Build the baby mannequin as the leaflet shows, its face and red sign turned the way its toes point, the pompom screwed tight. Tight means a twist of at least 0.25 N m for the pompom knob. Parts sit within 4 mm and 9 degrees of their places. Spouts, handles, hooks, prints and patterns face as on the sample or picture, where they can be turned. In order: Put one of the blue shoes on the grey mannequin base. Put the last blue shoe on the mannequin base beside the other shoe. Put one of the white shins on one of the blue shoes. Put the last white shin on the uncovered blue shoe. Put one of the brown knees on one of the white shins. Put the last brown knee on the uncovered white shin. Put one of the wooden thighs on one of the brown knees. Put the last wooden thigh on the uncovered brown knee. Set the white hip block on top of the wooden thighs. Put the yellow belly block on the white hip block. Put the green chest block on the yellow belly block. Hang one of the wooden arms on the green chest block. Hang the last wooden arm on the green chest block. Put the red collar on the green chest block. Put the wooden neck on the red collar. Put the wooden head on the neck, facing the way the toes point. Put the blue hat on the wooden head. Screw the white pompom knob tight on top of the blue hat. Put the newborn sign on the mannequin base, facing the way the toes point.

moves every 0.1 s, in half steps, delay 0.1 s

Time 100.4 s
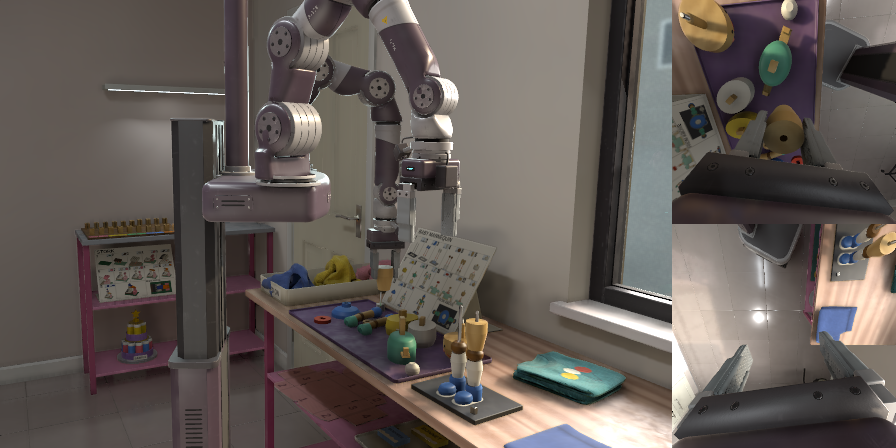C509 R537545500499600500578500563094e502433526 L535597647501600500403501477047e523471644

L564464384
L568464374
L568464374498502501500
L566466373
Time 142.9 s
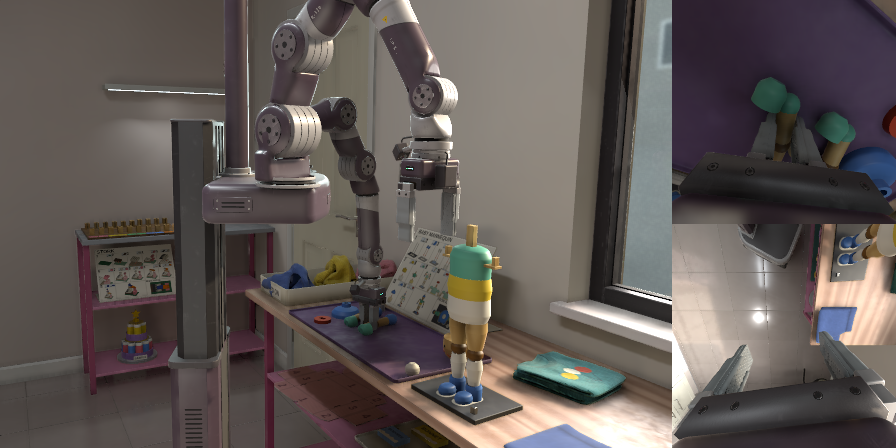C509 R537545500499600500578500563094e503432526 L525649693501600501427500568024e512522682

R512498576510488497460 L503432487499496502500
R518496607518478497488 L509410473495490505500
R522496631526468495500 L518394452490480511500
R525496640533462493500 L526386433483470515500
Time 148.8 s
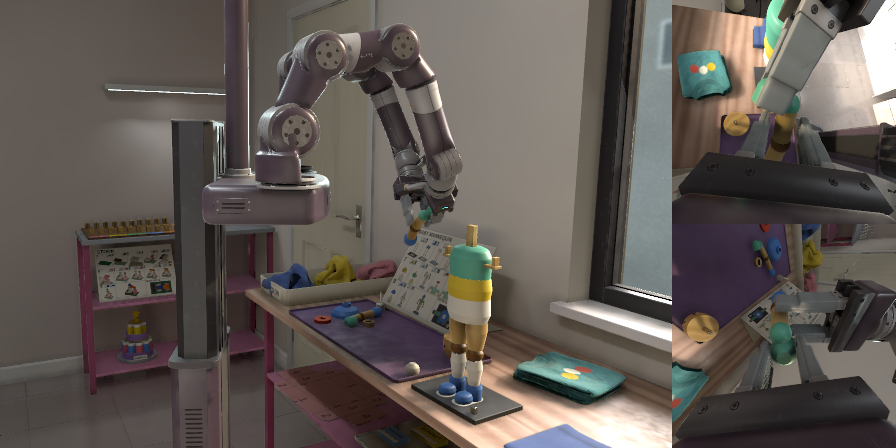C509 R559552628503559581471423557034e526457569 L552557632511577437404491473039e510455657

L490454534
R498498492499502502500 L489452538e483470515
R501500479496506507500e496498491 L492456533e492470517
R502506462484516519500 L494468524
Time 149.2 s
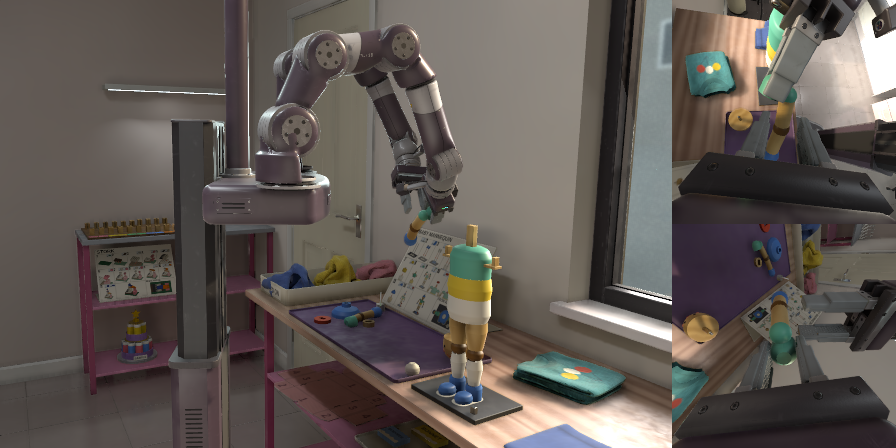C509 R559552628503560580473423558034e526457568 L551548639511577437404492473039e506448659

R504512445469530533500 L493480514
R506512436458542544500 L496484507
R505512434453552548500
R505512439450560544500
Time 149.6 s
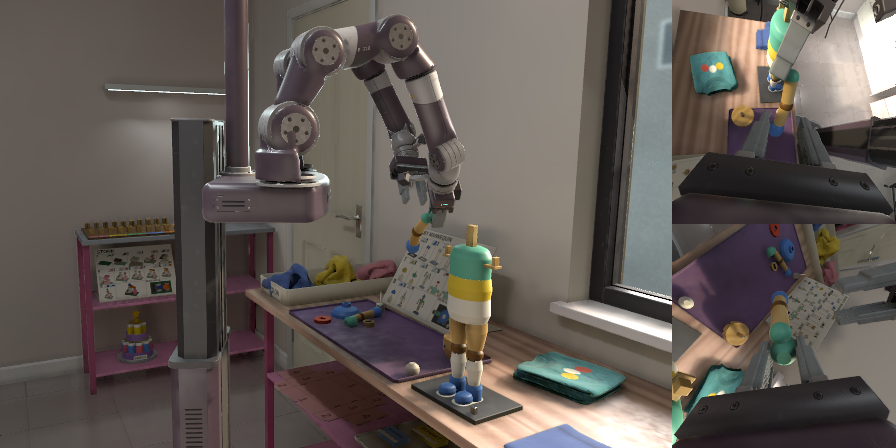C509 R560555617503577564506436577034e524450567 L550545642511577437404491473039e505446660

R505512441450564538500e497476511 Le514490507
R506512443450564532500
R505510441451564525500
R503512441452564521500
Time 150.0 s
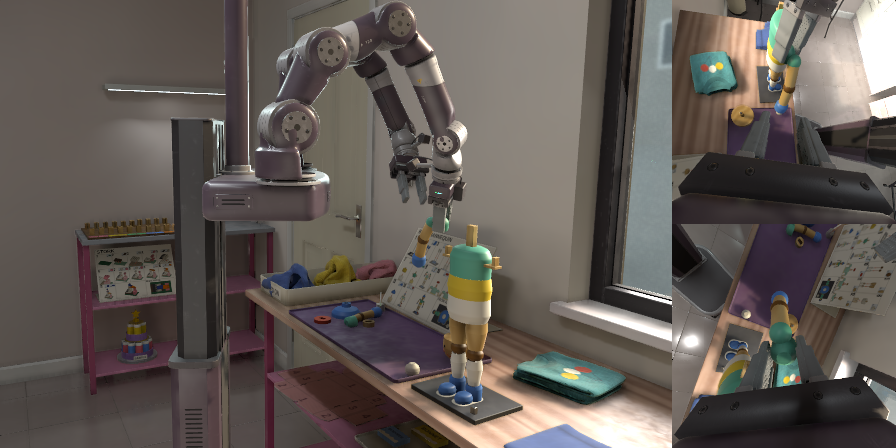C509 R561558605501595532554473579034e524445571 L550545642511577437404491473039e507445661

R505512441458560513500
R504514445463552508500
R501516458474534503500
R499516473485518500500
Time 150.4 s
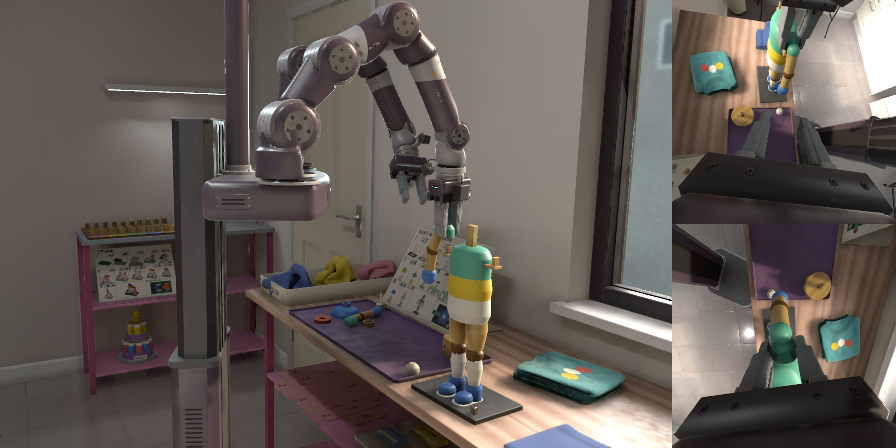C509 R563561594499600504583498556034e527447574 L550545642511577437404491473039e507445661

R499508488494506500500
R499502496498502501500
hold
R498498499
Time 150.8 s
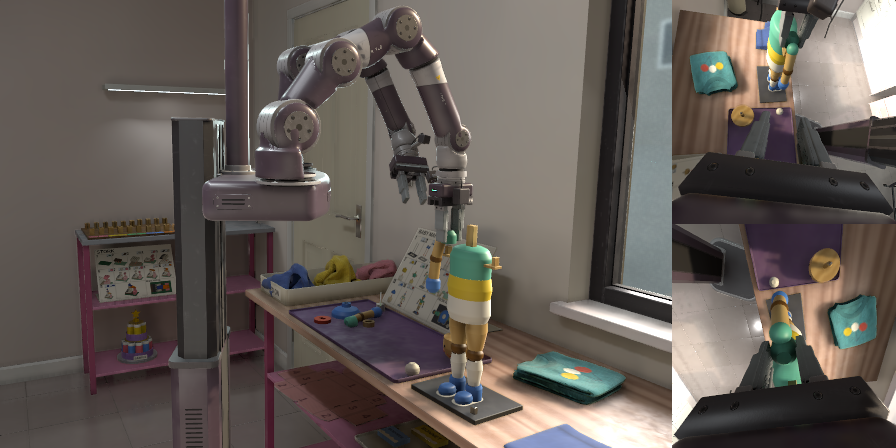C509 R563563592499600500585501552034e527448574 L550545642511577437404491473039e507445661

hold
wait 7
R498502499
R498508501
R498510501
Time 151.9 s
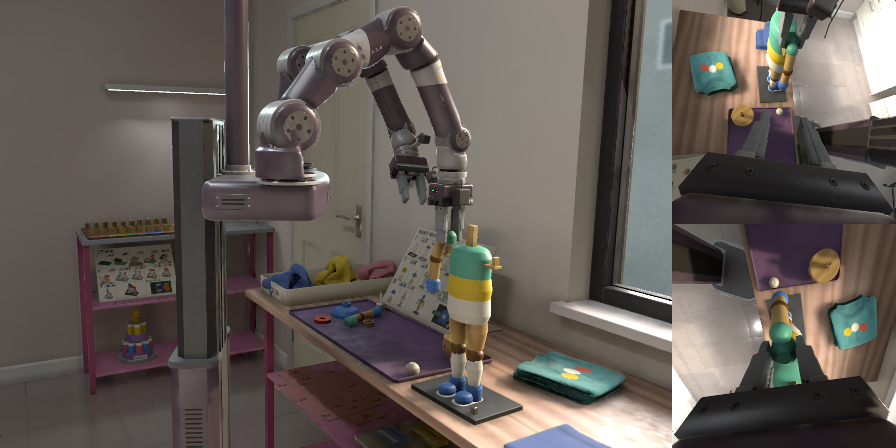C509 R563564592499600500585501552034e528448574 L550545642511577437404491473039e507445661

R498510499
R498510499
R498510499 L497498497
R497510497
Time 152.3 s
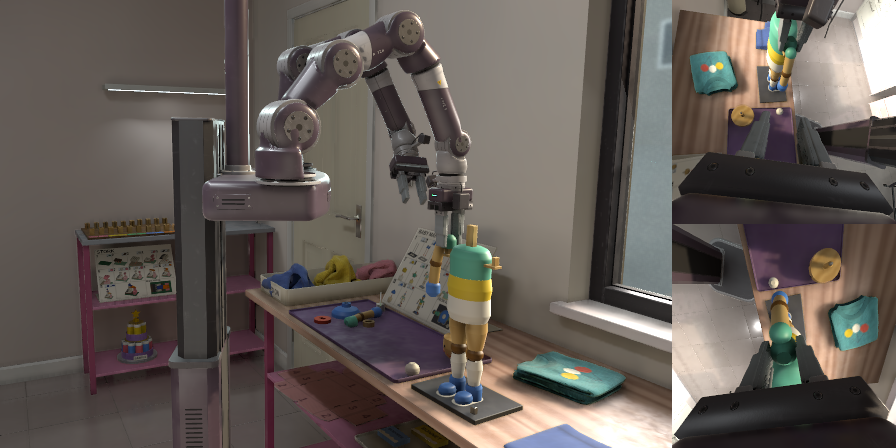C509 R563566592500600500585501552034e529450575 L550545642511577437404491473039e507445661

R497510497
R498510499
R498510499
R498510499
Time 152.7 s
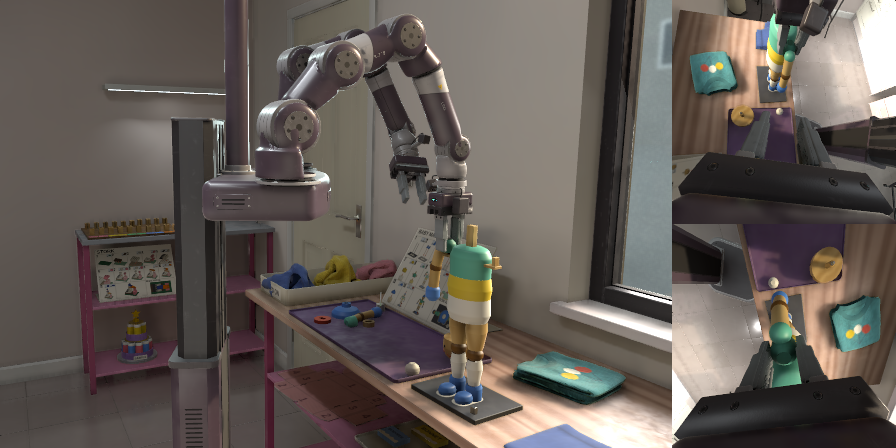C509 R563569592499600500585501552034e530452576 L550545642511577437404491473039e507445661

hold
hold
R497500497500500500511
hold
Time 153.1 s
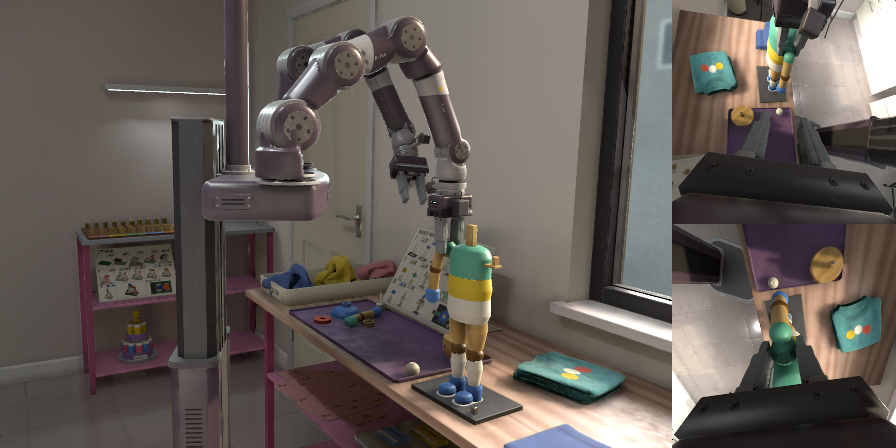C509 R563569592500600500585501552042e530452576 L550545642511577437404491473039e507445661

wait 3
R498498499
hold
hold
R498482499 L492506510500500500494
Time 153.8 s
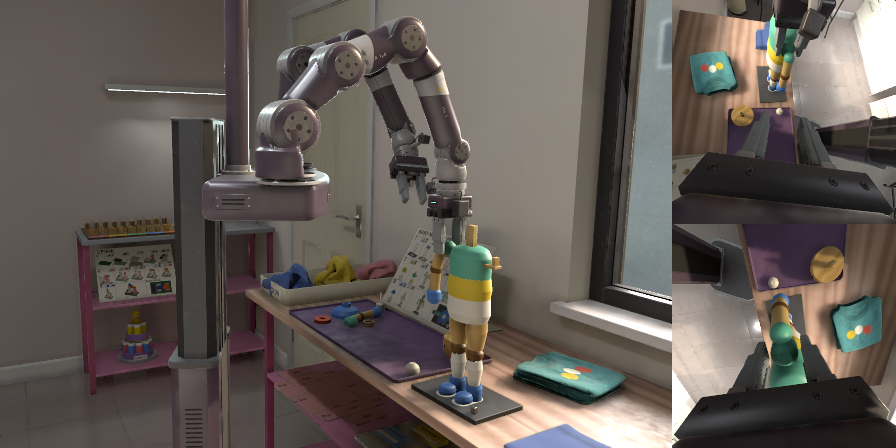C509 R563570592499600500585501552045e530452576 L550545642511577437404491473039e507445661

R497462497e491490498 L484520525500502500500e512508524
R489442489502502499500e471460483 L469546547506510500500e520520538
R477430475502506499500e462448473 L458570567513518501500
R456430443500518500500e451436455 L451592579519528501500
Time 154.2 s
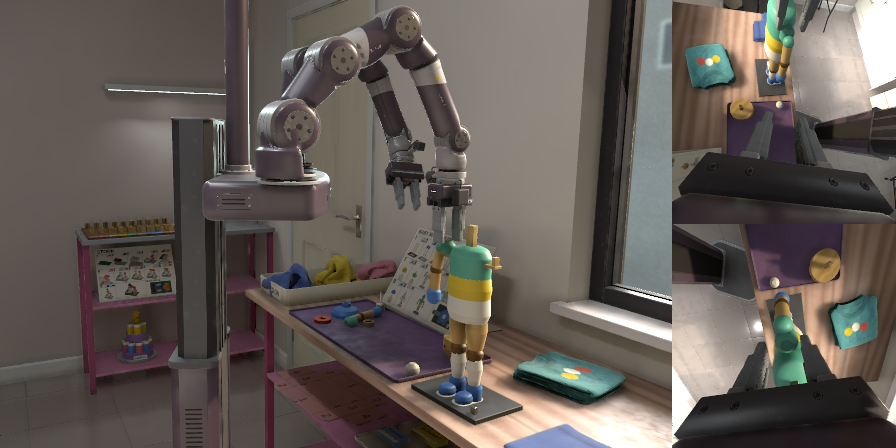C509 R561559590500600501586500551045e524444572 L545554652506579439403492479033e510449668

R441438410498530501500e443434441 L449602582525534500500
R436446384499540502500e442438430 L449608580531540498500
R444452374501546502500 L453608579532544496500
R454456365498550501500 L454610578533546493500
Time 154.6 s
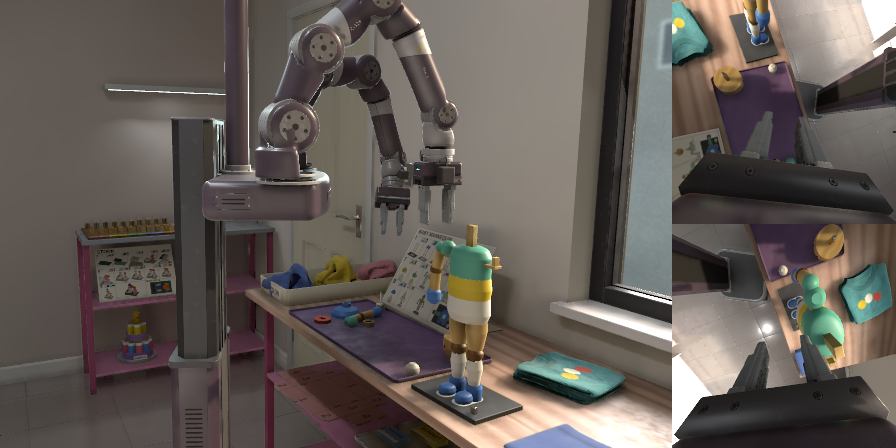C509 R550547569500600501596500527045e513432558 L535576669493589454400494505033e515462677

R468462362498552501500 L457612580535546491500
R484468360499550502500 L459612581534548487500
R497476362497546503500 L459610581533548485500
R511490375496536501500 L461608581531546484500
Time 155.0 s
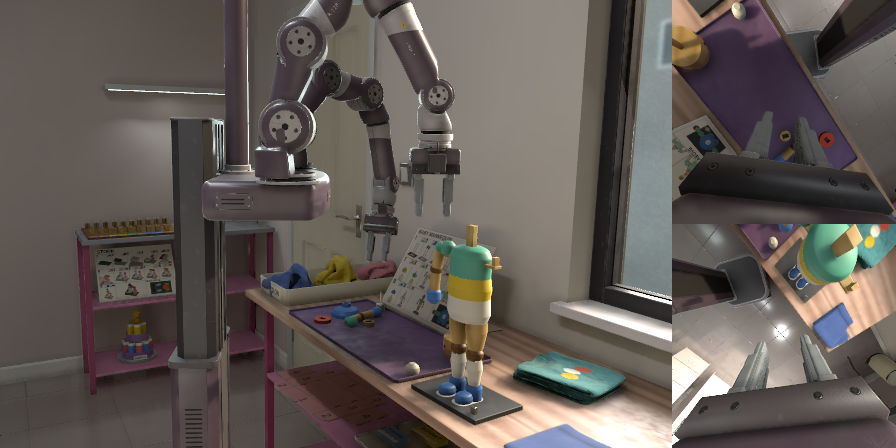C509 R546541542500600502600500492045e505427545 L527599685489597478407498536033e516478684

R515504393496526501500 L462608582528544482500
R512514429496514501500 L464604582526540481500
R508520459 L462604582522536482500
R500514484498502499500 L464592574517528485500
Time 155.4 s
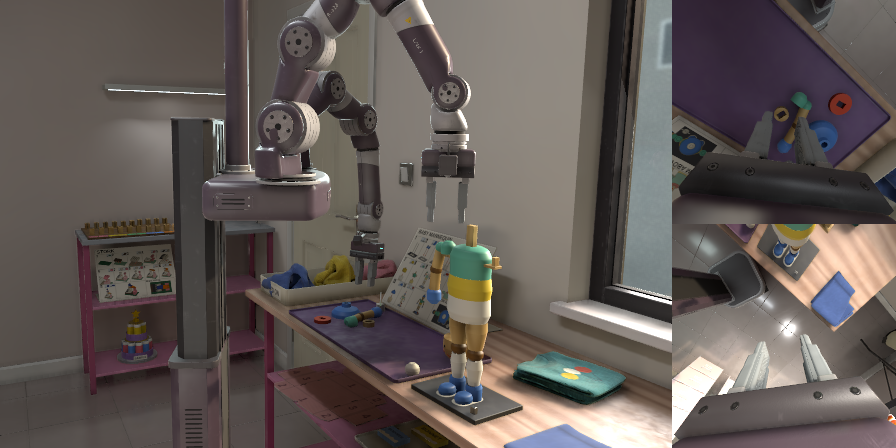C509 R549543526499600501598501480045e509430537 L519621702497600496421500561033e511496693

L469578562514520490500
L478556541509512494500
R499500498 L489534520
L496514507
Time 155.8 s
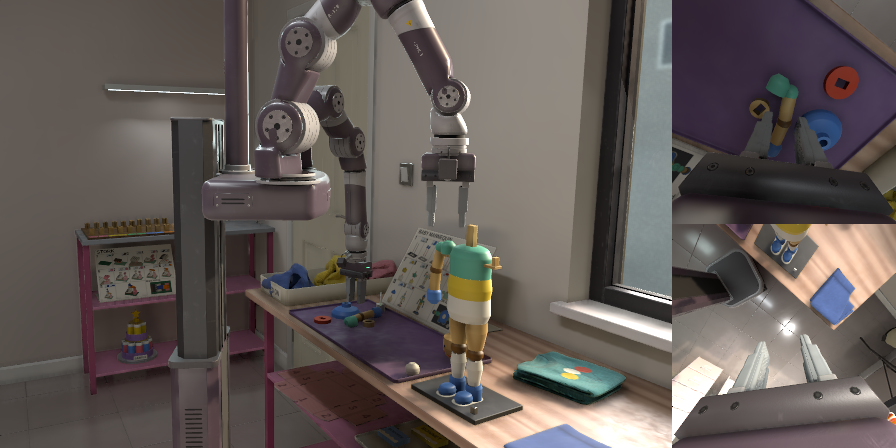C509 R549544526500600500598500480045e510430537 L514634711502600501427501568033e505509697

hold
hold
hold
hold
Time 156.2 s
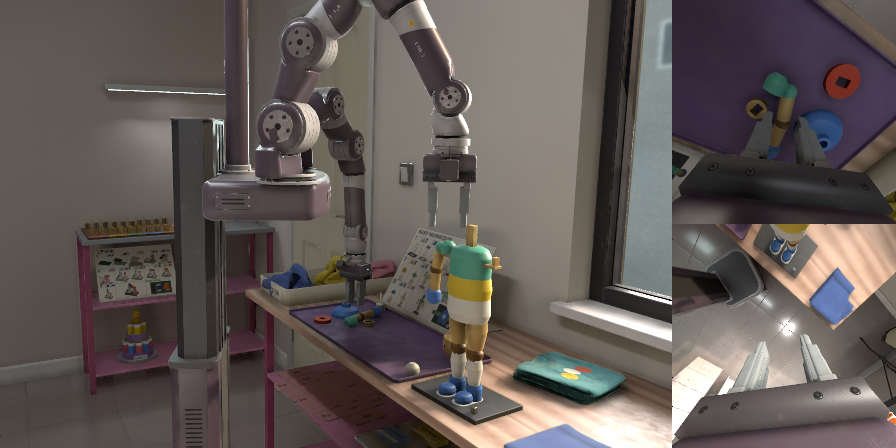C509 R550544525500600500598500480045e510430537 L514635712502600502427500568033e505510697

L496518499
L496538499
L498552499
L500554500502498499500
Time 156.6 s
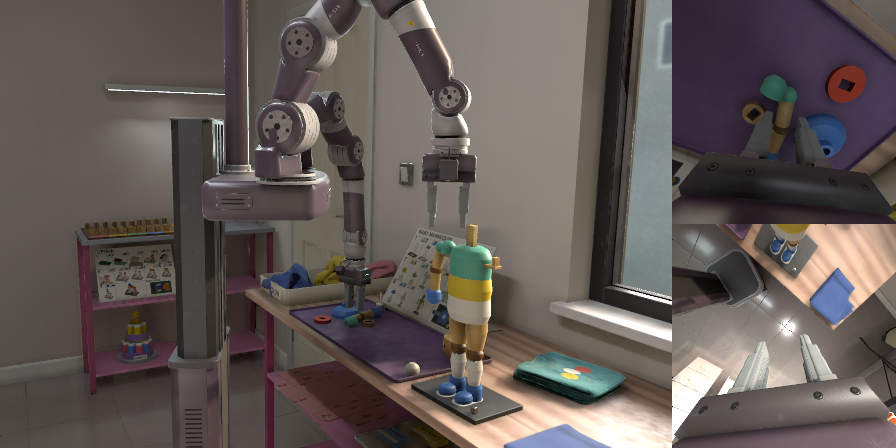C509 R549544525500600500598500480045e510430537 L514642712502600501427500568033e504517697

L499544498
L498530499
L498514499
hold
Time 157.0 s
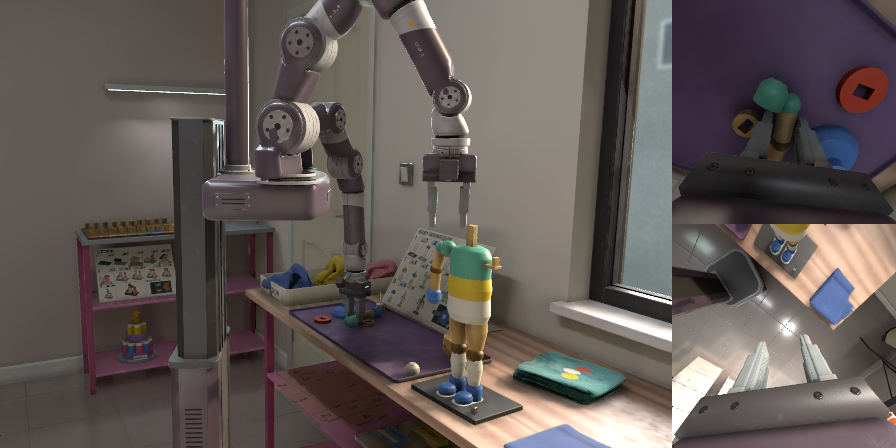C509 R549544526500600500598500480045e510430537 L514649712501600502426500568033e504524696

hold
L498498499500500500467
hold
hold
hold
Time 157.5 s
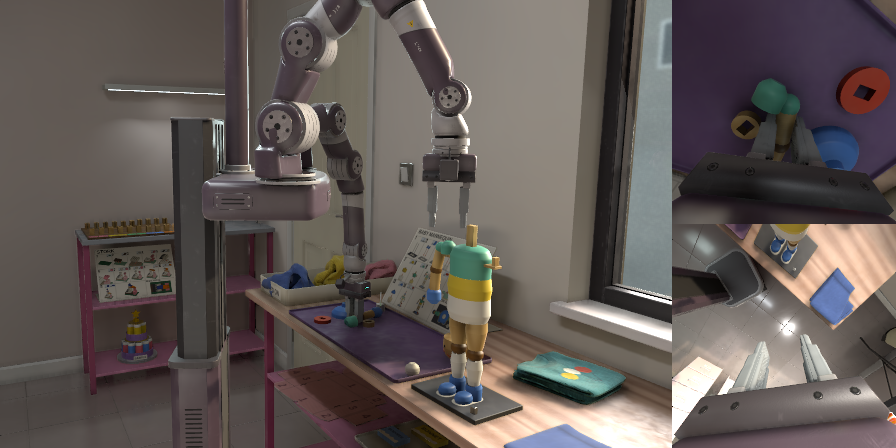C509 R549544525500600500598500480045e510430537 L514649712502600502426500568024e504524696

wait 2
R496500516500500500508 L499480498
R494502539501502502500 L499458496
R489508577504512509500 L504430484499496502500
R485514609509522518500 L509412464493488506500
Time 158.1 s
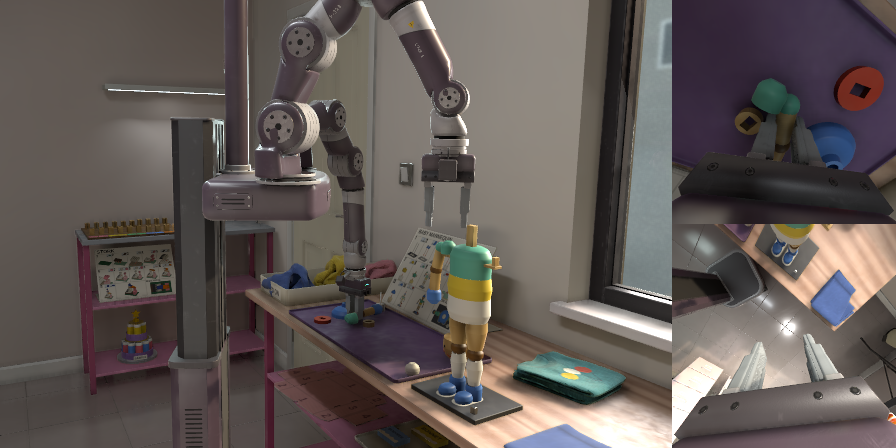C509 R549544531499600500598501479053e511430541 L514644711502600502426500567024e505516696

R483520631515532525500e522510527 L517396440487476514500e536400470
R483522639520538530500 L522390418480464520500
R482524645525544533500 L525388407475454523500
R484522645531546533500e556534541 L526388404468450521500e524448479
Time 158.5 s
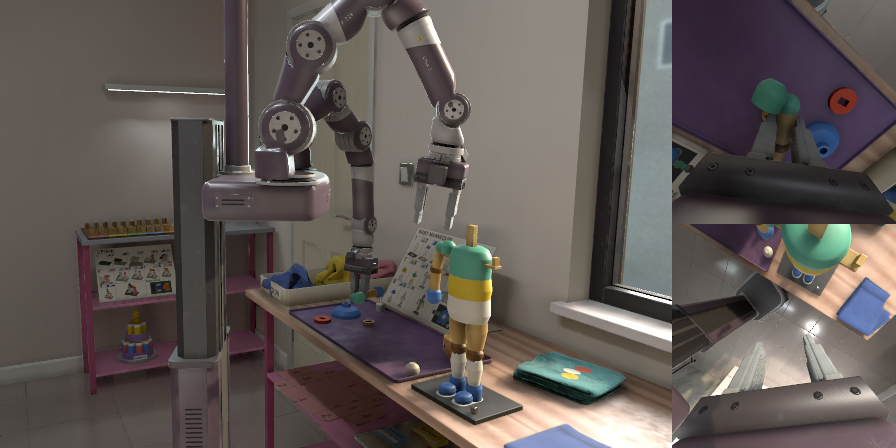C509 R546549558482598512588522458053e519436551 L518622698492599493414497552024e513495689

R484522645535548532500e534520520 L527390406464446520500e519420476
R485520647539550529500 L528386404463444516500
R489522646540550525500e541548537 L528390404460444513500e503458489
R492520649541550522500e526526522 L534388402459444509500e492434479
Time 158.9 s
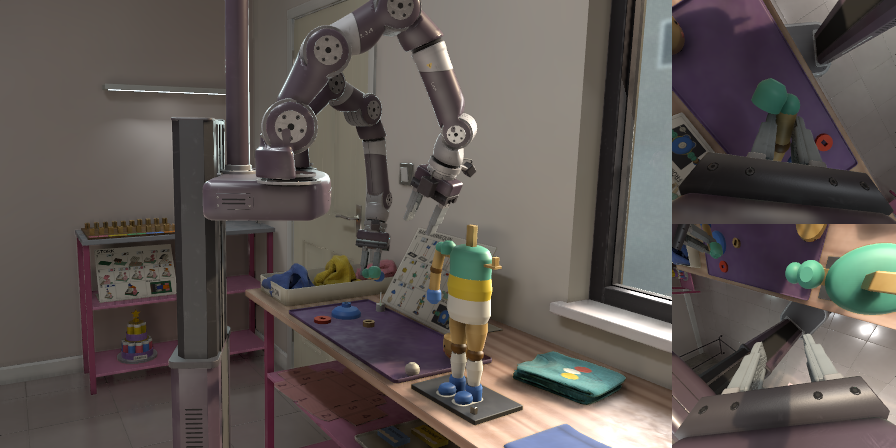C509 R543554588470586541562550440053e528444559 L524600679488593466402493517024e515479684

R494520649540546516500 L537390397460448506500
R497520644537540513500 L538398395464452503500
R499520629531534508500 L537418397469462500500
R501518605524526504500 L531444405477472498500
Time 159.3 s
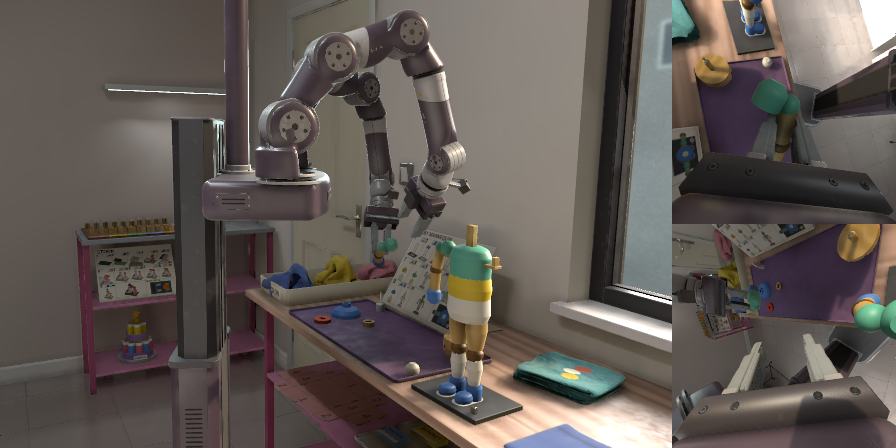C509 R542559619477570568536571439053e531455571 L532579659501581442402490484024e513466677

R501516574515516500500 L522474428487484497500
R501510543 L511496456
R499506519 L505504478
R499500504
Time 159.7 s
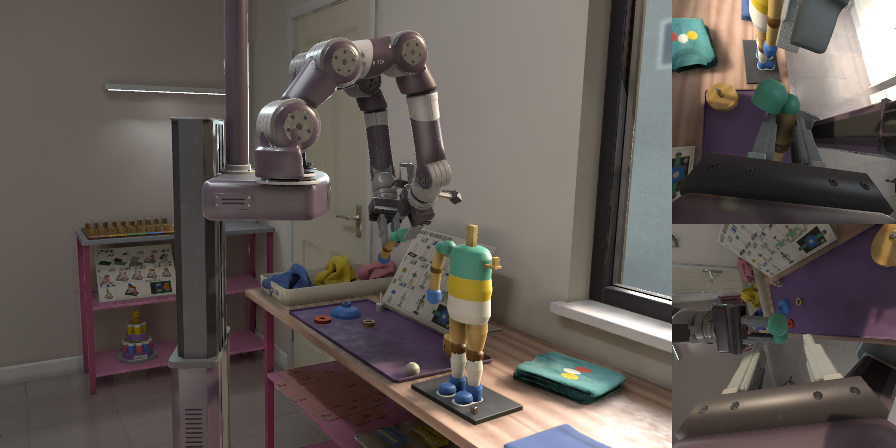C509 R542562633482564575530576442053e531460578 L536575646508576436404489476024e514465672

L499498496
Re511500501
L497498497
hold
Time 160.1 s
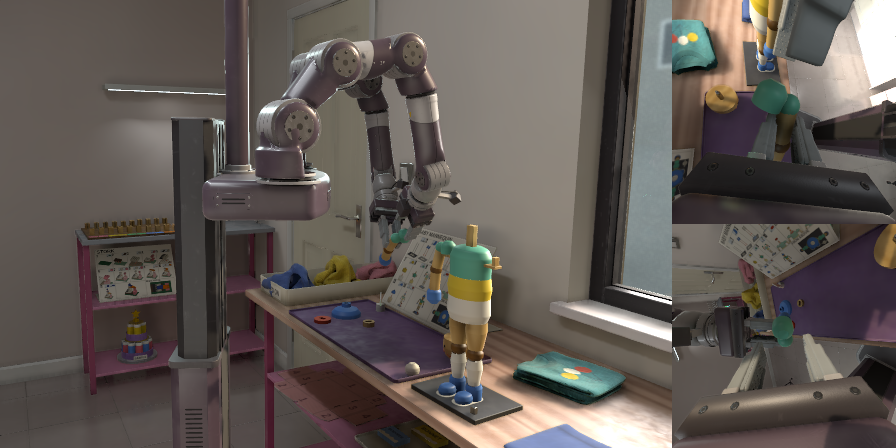C509 R542562633483564575530576442053e531460578 L536575646508576436404489476024e514465672

hold
hold
R499508513
R499518527
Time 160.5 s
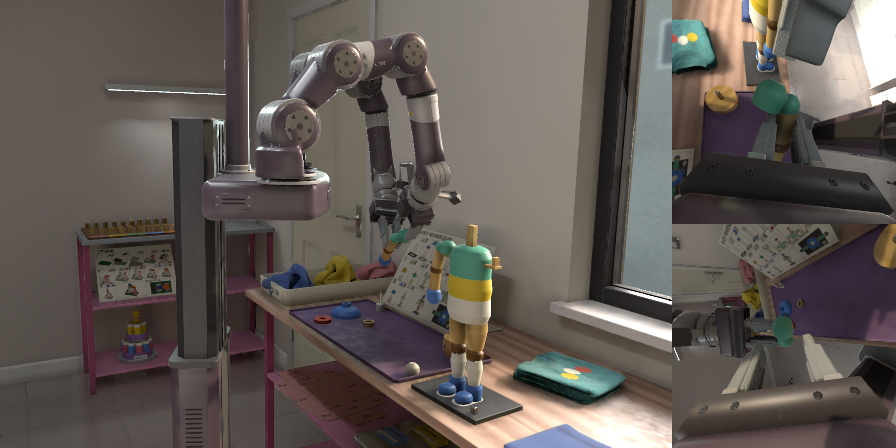C509 R542563634483564575530576442053e531460578 L536575646508576436404489476024e514465672

R499526535
R501526537
R500522531
R499514521502502499500
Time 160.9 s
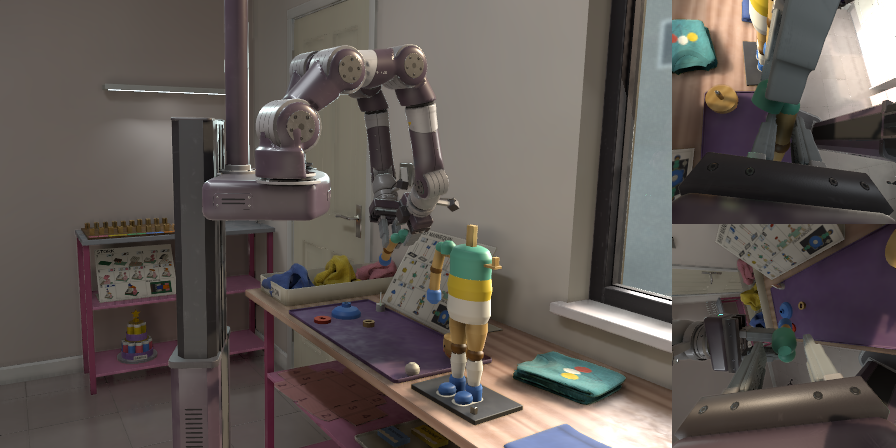C509 R542568641483564575530576442053e532466584 L537575646508576436404489476024e514465672

R498506509
hold
hold
R499498496500500500460
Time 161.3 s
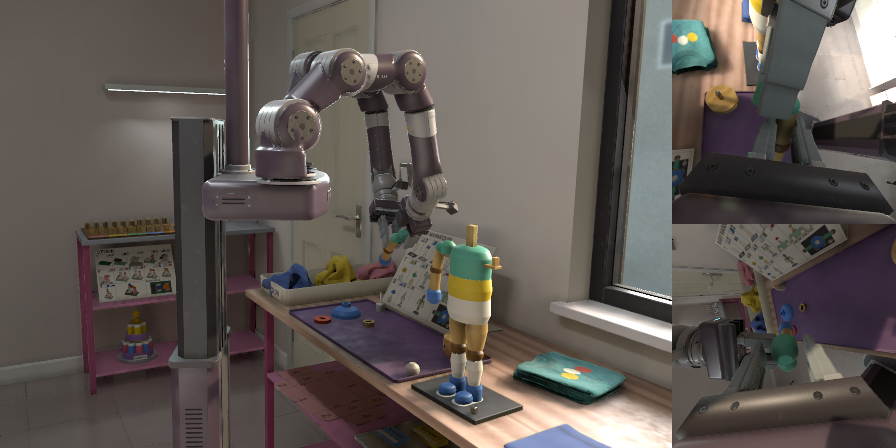C509 R542569643483563576530576443053e532468585 L536575646508576436404489476024e514465672

R499498498500500500460
R498498499500500500461
R498498499
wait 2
L497498497500500500515
